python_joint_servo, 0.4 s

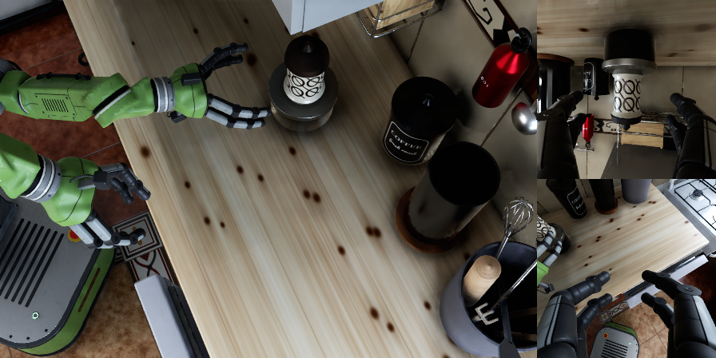R joints -27 8 88 51 117 143 -141, 569 19 265, 57 17 -81, 29 -96 0, 43, tips 18 -30 146, 18 29 146, -18 29 146, -18 -29 146. L joints 1 -26 71 74 119 68 110, 628 349 145, 76 58 -29, -61 79 0, 121, tips 18 69 146, 18 -68 147, -18 -68 147, -18 68 147. Torso joints 685. Camera 871 -202 1213, -13 34 -93, 94 35 0
right.servo_j([-0.466, 0.147, 1.531, 0.881, 2.045, 2.501, -2.459])
right.gripper.move(0.043)
right.move_thumb(0.018, -0.030, 0.146)
right.move_index(0.018, 0.029, 0.146)
right.move_middle(-0.018, 0.029, 0.146)
right.move_ring(-0.018, -0.029, 0.146)
left.servo_j([0.013, -0.454, 1.247, 1.284, 2.073, 1.187, 1.918])
left.gripper.move(0.121)
left.move_thumb(0.018, 0.069, 0.146)
left.move_index(0.018, -0.068, 0.147)
left.move_middle(-0.018, -0.068, 0.147)
left.move_ring(-0.018, 0.068, 0.147)
torso.move(0.685)

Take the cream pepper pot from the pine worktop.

right.servo_j([-0.466, 0.149, 1.529, 0.880, 2.046, 2.500, -2.459])
right.gripper.move(0.044)
right.move_thumb(0.018, -0.031, 0.146)
right.move_index(0.018, 0.030, 0.147)
right.move_middle(-0.018, 0.030, 0.147)
right.move_ring(-0.018, -0.030, 0.146)
left.servo_j([0.033, -0.414, 1.231, 1.251, 2.094, 1.166, 1.917])
left.gripper.move(0.111)
left.move_thumb(0.018, 0.063, 0.146)
left.move_index(0.018, -0.064, 0.147)
left.move_middle(-0.018, -0.064, 0.147)
left.move_ring(-0.018, 0.063, 0.147)
